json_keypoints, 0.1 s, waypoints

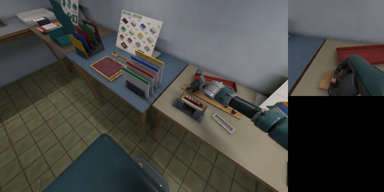R 662 106 36, 5 57 -82, 100 -10 -1, 21, tips 15 21 124, 15 72 125, 6 43 74, -10 40 66, -21 39 59. Base. Camera 112 45 564, 45 38 -81, 63 -77 0
{"arm": {"points": [656.3, 37.9, 134.6, 641.8, 108.2, 36.2, 683.0, 104.1, 36.0], "thumb": [15.2, 21.1, 124.4], "index": [15.4, 71.9, 125.5], "middle": [6.1, 43.3, 74.0], "ring": [-9.6, 40.4, 66.3], "little": [-21.4, 39.1, 59.4]}, "base": [0.0, 0.0, 0.000]}

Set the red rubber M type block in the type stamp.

{"arm": {"points": [655.9, 38.7, 131.2, 643.7, 108.8, 32.8, 680.8, 105.1, 32.7], "thumb": [15.2, 24.3, 124.4], "index": [15.4, 67.9, 125.5], "middle": [6.4, 43.3, 73.6], "ring": [-9.6, 40.4, 65.6], "little": [-21.2, 39.1, 59.4]}, "base": [0.3, -0.8, -0.001]}
